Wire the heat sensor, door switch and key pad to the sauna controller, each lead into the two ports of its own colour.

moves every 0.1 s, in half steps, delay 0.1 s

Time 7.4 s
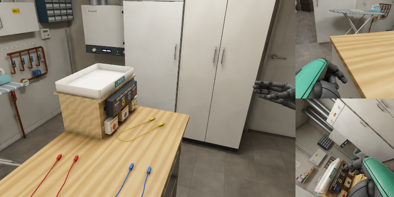C526 R597565405401501517517502598096t515488623i521606624m504606625r487607622l472604602e660620310 L392648212529574560590500456020t515478625i515429626m506457575r490459567l478461560e481615185

hold
hold
B500499500
B501496501
B503491501
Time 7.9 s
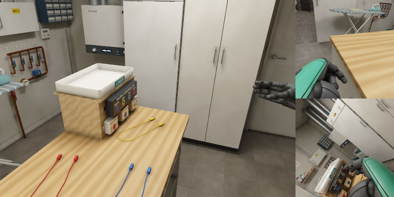C526 R597565405401501517517502598096t515488623i521606624m504606625r487607622l472604602e660620311 L392648212529574560590500456020t515478625i515429626m506457575r490459567l478461560e481615185

B505486502
B506481503
B507476503
B509471504
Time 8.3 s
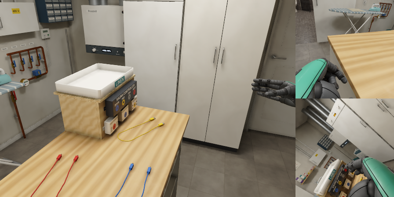C526 R599565411401501516517502599096t515488623i521606624m504606625r487607622l472604602e662620316 L395648217529574560590500457020t515478625i515429626m506457575r490459567l478461560e483615190

B510467505
B511463505
B512459505
B514455506
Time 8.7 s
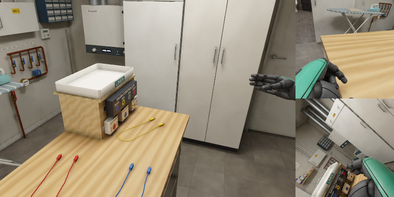C526 R604565428401501515515502599096t515488623i521606624m504606625r487607622l472604602e669620335 L403648231528574561591500458020t515478625i515429626m506457575r490459567l478461560e493615206

B516451507
B517447507
B517444508
B518442508
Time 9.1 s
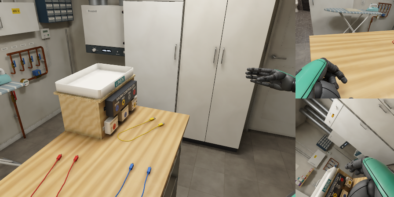C526 R609565447401501513513502599096t515488623i521606624m504606625r487607622l472604602e675620353 L412648246527574561591500460020t515478625i515429626m506457575r490459567l478461560e500615221

B519439509
B520436509
B520434509
B521432509
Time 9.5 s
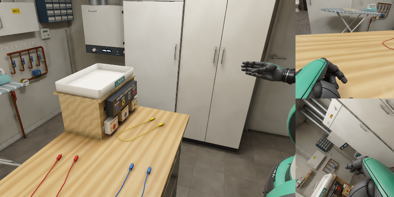C526 R616565477401501510510502599096t515488623i521606624m504606625r487607622l472604602e686620388 L425648271525574562593500462020t515478625i515429626m506457575r490459567l478461560e516615251

B522431510
B522430510
B522429510
B522428510
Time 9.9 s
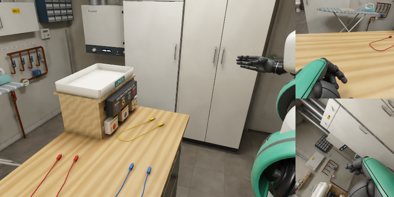C526 R623565508400501507507502600096t515488623i521606624m504606625r487607622l472604602e694620420 L438648296523574563594500465020t515478625i515429626m506457575r490459567l478461560e529615278

B523428510
B523428510
B523428510
B522429510
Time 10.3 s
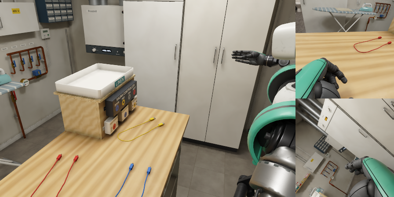C526 R627565535400501504505502600096t515488623i521606624m504606625r487607622l472604602e701620446 L449648318522574563595500468020t515478625i515429626m506457575r490459567l478461560e538615299

B521431510
B521432509
B521434509
B520436509
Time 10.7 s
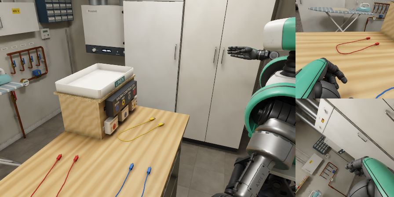C526 R632565565400501502502502600096t515488623i521606624m504606625r487607622l472604602e708620478 L460648343520574564596500470020t515478625i515429626m506457575r490459567l478461560e550615327

B519438509
B518440508
B518444508
B517447508
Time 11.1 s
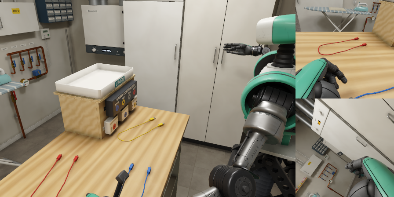C526 R636565596400501499499502600096t515488623i521606624m504606625r487607622l472604602e715620514 L470648369518575564596500473020t515478625i515429626m506457575r490459567l478461560e562615358

B515450507
B514454506
B513458506
B512462505
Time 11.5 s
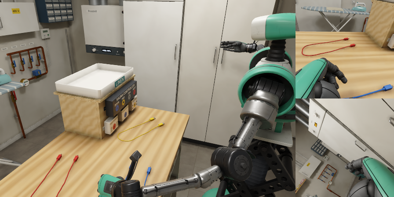C526 R638565614400501497497502600096t515488623i521606624m504606625r487607622l472604602e717620531 L475648384517575565597500475020t515478625i515429626m506457575r490459567l478461560e567615373

B510466504
B509471504
B508475504
B506480503
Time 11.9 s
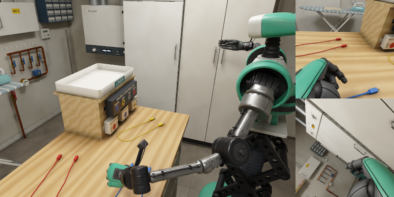C526 R639565629400501495495502600096t515488623i521606624m504606625r487607622l472604602e720620551 L480648397516575565597500476020t515478625i515429626m506457575r490459567l478461560e572615390

B504485502
B503490501
B502494501
hold
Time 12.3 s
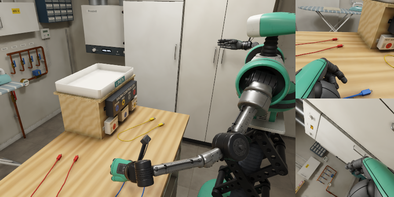C526 R639565634400501495495502600096t515488623i521606624m504606625r487607622l472604602e721620556 L482648401515575565597500477020t515478625i515429626m506457575r490459567l478461560e574615395

hold
hold
hold
hold
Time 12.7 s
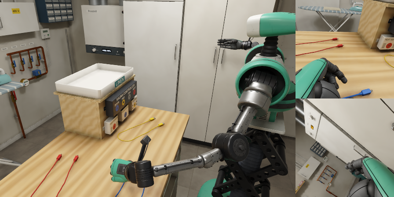C526 R639565634400501495495502600096t515488623i521606624m504606625r487607622l472604602e721620556 L482648401515574565597500477020t515478625i515429626m506457575r490459567l478461560e574615394

hold
L502506516
L503514532
L507522548500502500500
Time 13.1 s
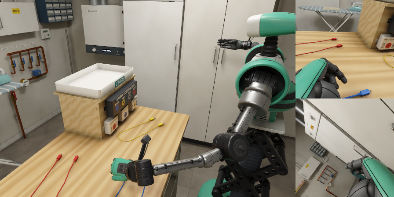C526 R639565634400501495495502600096t515488623i521606624m504606625r487607622l472604602e721620556 L482649404516574565597500477020t515478625i515429626m506457575r490459567l478461560e575617395

L507526556
L509532558500502500500
L507532550
L505528532
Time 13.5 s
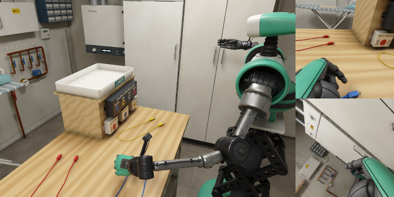C526 R639565634400501495495502600096t515488623i521606624m504606625r487607622l472604602e721620556 L483656416516575564597500475020t515478625i515429626m506457575r490459567l478461560e579624399

L502522516
hold
L500504500
hold
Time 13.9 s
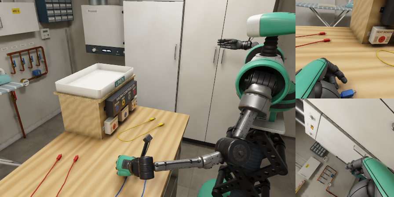C526 R639565634400501495495502600096t515488623i521606624m504606625r487607622l472604602e721620556 L484659418516575565597500475020t515478625i515429626m506457575r490459567l478461560e579625400

hold
L500506502
L498516502
L498522502
L498524502
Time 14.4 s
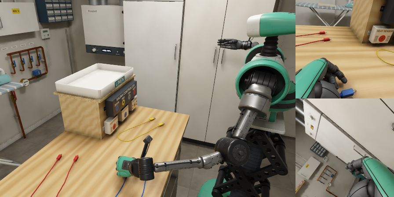C526 R639565634400501495495502600096t515488623i521606624m504606625r487607622l472604602e721620556 L483661418516575565597500475020t515478625i515429626m506457575r490459567l478461560e579625401

L500518502
L500514500
hold
hold
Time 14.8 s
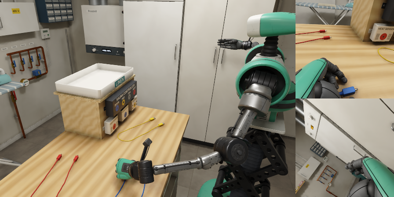C526 R640565634400501495495502600096t515488623i521606624m504606625r487607622l472604602e721620556 L483663418516574565597501475020t517478625i516429626m506457575r490459567l478461560e578625402

Lt497499500
Lt496499500
L502512500t497496500i499503500
L506504498t497494500i499505500
L508496494t498494500i499506500
L506494494t498494499i500507499
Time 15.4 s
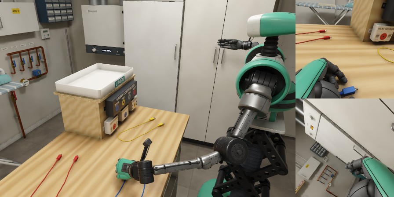C526 R639565634400501495495502600096t515488623i521606624m504606625r487607622l472604602e721620556 L484663418516575565597500475015t516475625i515431626m506457575r490459567l478461560e579625401

Lt499495500i500507500
Lt500495500i501506500
Li500505500
Lt500495500i501506500
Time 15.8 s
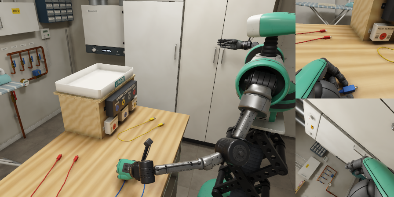C526 R639565634400501495495502600096t515488623i521606624m504606625r487607622l472604602e721620556 L484662417516575565597500475006t515469625i515438626m506457575r490459567l478461560e580625401

Lt500495500i501506500
Lt500499500i501503500
L500498500t501489496i502511495m500500498r500500498l501500499
L500488500t502479491i503521490m500500497r500500497l501500497
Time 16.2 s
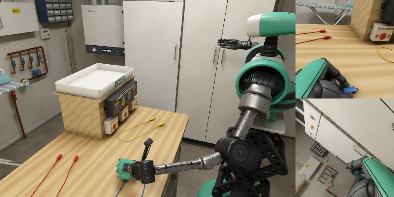C526 R639565634400501495495502600096t515488623i521606624m504606625r487607622l472604602e721620556 L484662417516575565597500475002t515467625i516442627m506457575r490459567l478461560e580625401

L500474500t503471487i505527486m500500497
L500454502m500500497r500500497l501500497
L500438512m500500497r500500497l501500497
L499438544502496500500m500500497
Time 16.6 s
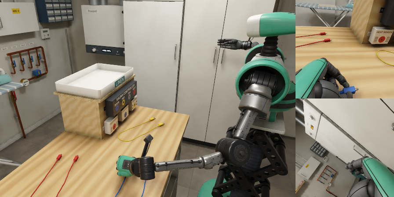C526 R639565634400501495495502600096t515488623i521606624m504606625r487607622l472604602e721620556 L484655418516575565597500476000t515465624i516443625m506456571r490459563l479461557e580625399

L496446576502490500500m500500497r500500497l500500498
L493466598500486500500m500500497l500500498
L491482606500482500500m500500497r499500497l500500498
L493494610502480500500
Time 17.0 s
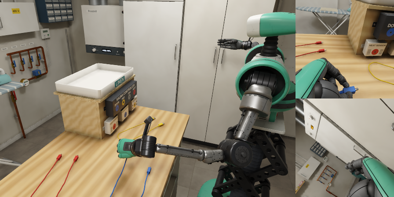C526 R639565634400501495495502600096t515488623i521606624m504606625r487607622l472604602e721620556 L483646432512575565598500482000t515465624i516443625m506456568r491460560l479461554e582628401

L495498608502478500500m500500497r500499498l500499498
L501500606500474500500
L507500604500470500500
L515502602500466500500t504473488m500499498r499499499l500499499
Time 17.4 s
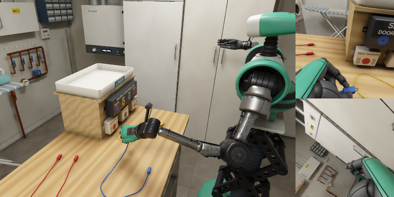C526 R639565634400501495495502600096t515488623i521606624m504606625r487607622l472604602e721620556 L481645458499575566600500501000t515465624i516443625m506456564r490459558l479460552e586635410

L521502599502462500500
L526500591502458500500
L528500583500456500500r500499499l500499500
L532500573500454500500e532526583
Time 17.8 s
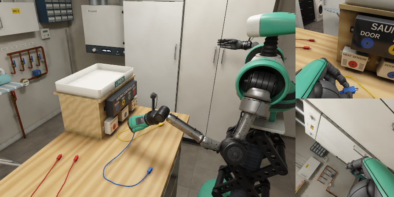C526 R639565634400501495495502600096t515488623i521606624m504606625r487607622l472604602e721620556 L485646478480574564596500530001t515465624i516443625m507455563r490458557l478459551e593643426

L534500567500454500500e522516565
L532500561500454500500e507506548
L531500557498452498500e493500542
L529502553500450498500e481496544
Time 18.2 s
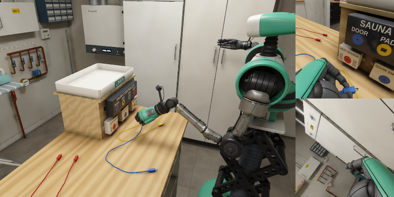C526 R639565634400501495495502600096t515488623i521606624m504606625r487607622l472604602e721620556 L491646491462574556583500556001t515465624i516443625m507455563r490458556l478458551e596645435

L527502551500452500500e471492545
L523504549500452500500e463486551
L517504546500452500500e457480557
L507508548500458500500e458474561
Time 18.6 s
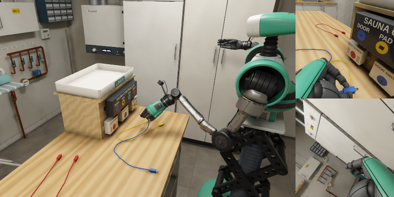C526 R639565634400501495495502600096t515488623i521606624m504606625r487607622l472604602e721620556 L496646501445574539557500582001t515465624i516443625m507455563r490458556l478458551e590643445

L495512546500468498500e468474565
L485512534500482498500e481480548
L482514518
L486508506500500500500
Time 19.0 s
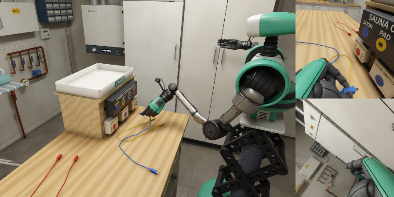C526 R639565634400501495495502600096t515488623i521606624m504606625r487607622l472604602e721620556 L495649510437574524536500593001t515465624i516443625m507455563r490458556l478458551e583638458

hold
hold
hold
L486504502500498500500
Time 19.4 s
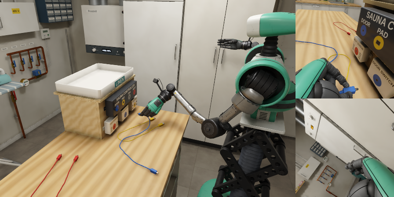C526 R639565634400501495495502600096t515488623i521606624m504606625r487607622l472604602e721620556 L493650511437574524536500593001t515465624i516443625m507455563r490458556l478458551e582638459

L470508503500496500500
L456510507500494500500
L448512509500492500500
L450508509500492500500e461468521
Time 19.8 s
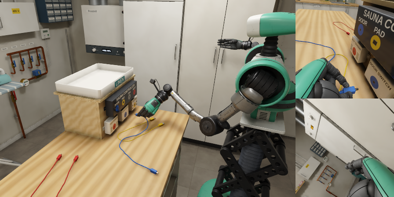C526 R639565634400501495495502600096t515488623i521606624m504606625r487607622l472604602e721620556 L486652512437574521532500595001t515465624i516443625m507455563r490458556l478458551e578633463

L460506509500494500500e460468511
L472502505e472476507
L482500504
L492498502
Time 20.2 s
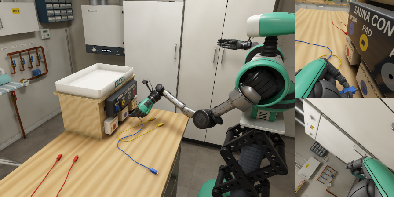C526 R639565634400501495495502600096t515488623i521606624m504606625r487607622l472604602e721620556 L479653513436574519528500596001t515465624i516443625m507455563r490458556l478458551e572629465

hold
hold
L500500500
hold
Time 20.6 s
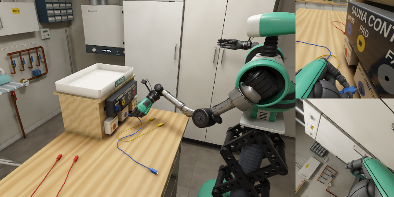C526 R639565634400501495495502600096t515488623i521606624m504606625r487607622l472604602e721620556 L478653513436574519529500596001t515465624i516443625m507455563r490458556l478458551e571628466

hold
L496500500t505473488r500499499
L492500502
L490500502
L492498502
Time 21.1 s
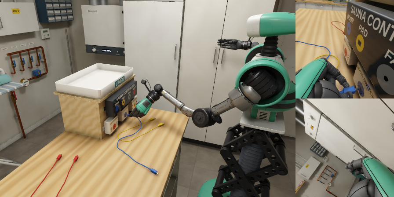C526 R639565634400501495495502600096t515488623i521606624m504606625r487607622l472604602e721620556 L476653514436574519529500596001t516465624i516443625m507455563r490457556l478458551e571627466

L494498502
L494500504
L494500504
L492500504
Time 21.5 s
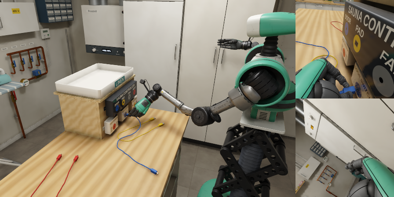C526 R639565634400501495495502600096t515488623i521606624m504606625r487607622l472604602e721620556 L475653514436574519529500596001t516465624i516443625m507455563r490457556l478458551e570626467

L492500504
L492500504
L492500504
hold
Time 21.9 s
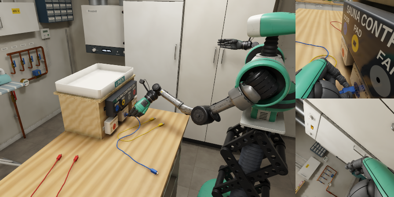C526 R639565634400501495495502600096t515488623i521606624m504606625r487607622l472604602e721620556 L475653514436574519529500596000t515465624i516443625m507455563r490457556l478458551e569625468

hold
hold
L492502504
L490502506
L488502508
